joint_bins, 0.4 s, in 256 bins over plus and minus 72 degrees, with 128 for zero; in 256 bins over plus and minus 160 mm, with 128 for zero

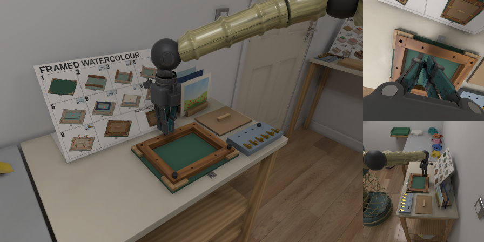R joints 107 28 59 91 106 68 -122, 806 -84 892, -1 0 -100, -4 -100 0, 9. Torso joints 626. Camera 289 323 1316, 63 -58 -52, -65 -76 5

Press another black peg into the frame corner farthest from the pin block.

124 116 131 116 130 129 128 0 128
